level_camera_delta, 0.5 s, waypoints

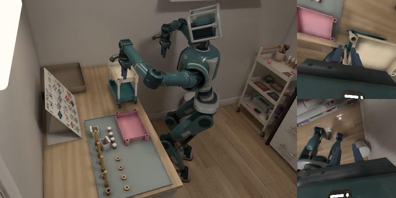R 167 826 1630, -1 100 0, -25 0 97, 34. L -102 785 1231, -4 100 -1, -36 0 93, 28. Base. Camera 1049, 4 61 79, 100 -7 0

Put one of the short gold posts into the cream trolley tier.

R500500500 L435533320494494516500 B500500500
